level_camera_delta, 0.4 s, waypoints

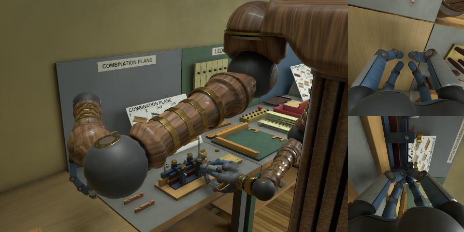R 140 658 1181, -68 12 72, 47 -69 55, 1, tips 0 -10 181, 11 0 181, 0 10 180, -12 0 181. L -249 557 863, 0 100 0, 99 0 13, 25, tips 0 22 179, 23 0 179, 0 -23 179, -22 0 179. Base. Camera 728, 0 33 94, 100 -1 0

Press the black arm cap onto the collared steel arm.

R497501507500501500499t500509495i487500493m500490495r513500494 L499501501500500500501t500500500i500500500m500500500r500500500 B500500500
